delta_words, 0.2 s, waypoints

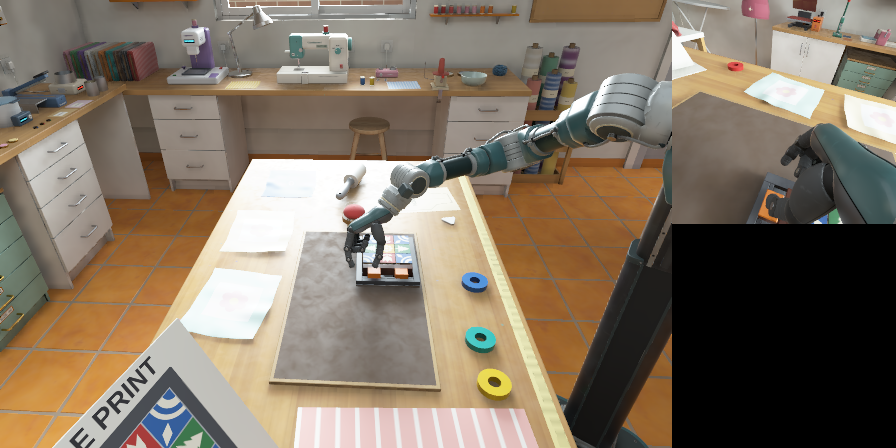R 54 638 835, -3 88 -48, -100 -1 5, 24, tips 15 20 124, 15 74 126, 7 43 74, -10 40 66, -22 39 60. Base. Camera 702, -1 54 84, 100 2 0

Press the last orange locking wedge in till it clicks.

R right 0 tipaway 0 open 1t500500500m500501500r500500500l500500500 B500500500
